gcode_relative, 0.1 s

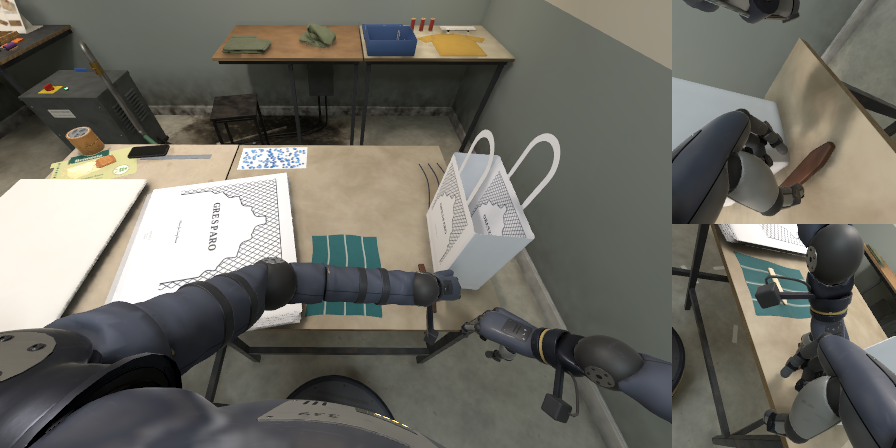R 312 -271 126, 0 0 -100, 59 81 0, 26, tips 15 18 124, 15 75 125, 6 44 74, -10 40 66, -21 39 60. L 460 -207 40, 39 10 -91, -24 97 0, 23, tips 15 -21 125, 16 -73 125, 6 -44 75, -10 -41 66, -21 -39 60. Base. Camera 123 14 741, 59 12 -80, 19 -98 0

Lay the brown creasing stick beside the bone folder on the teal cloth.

T1 G91 G1 X0.0 Y0.0 Z0.0 A0.0 B0.0 C0.0 S26.3
T2 G91 G1 X-0.3 Y-0.1 Z-5.2
